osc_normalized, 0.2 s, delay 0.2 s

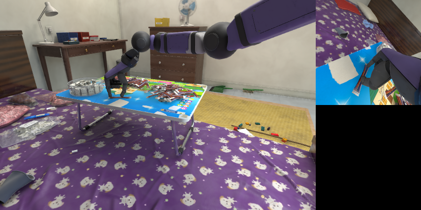R 690 -170 236, 0 0 -100, 92 39 0, 16, tips 15 23 122, 15 72 123, 6 36 87, -9 31 78, -18 32 71. Base. Camera 244 413 494, 37 -84 -40, -92 -40 -1

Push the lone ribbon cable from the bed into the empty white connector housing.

[-0.017, 0.011, 0.000, 0.010, 0.007, -0.137, 0.64, -0.006, -0.006, 0.005, 0.000, 0.000, 0.000, 0.000, 0.000, 0.000, 0.000, 0.000, 0.000, 0.000, 0.000, 0.000, 0.000, 0.000, 0.000]
